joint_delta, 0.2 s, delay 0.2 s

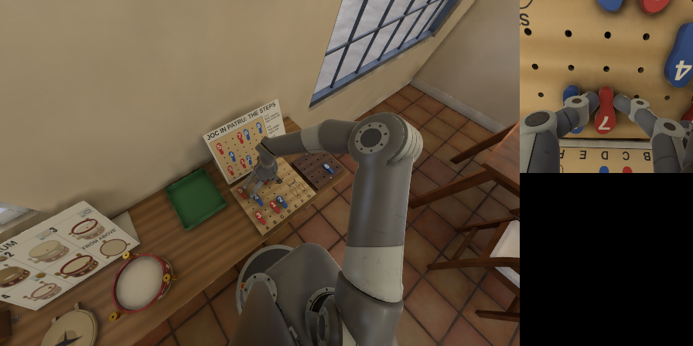R joints -42 58 40 101 -65 48 -84, 219 522 845, -2 0 -100, -100 -3 2, 18, tips 0 -22 176, 30 110 168, 0 19 178, -30 110 168. Torso joints 837. Base. Head 56 62. Camera -24 210 1686, 26 38 -89, 83 -56 0

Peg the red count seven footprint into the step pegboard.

R500500500499500500500503t500497500i500499500m500502500r500500500 B500500500 E499500
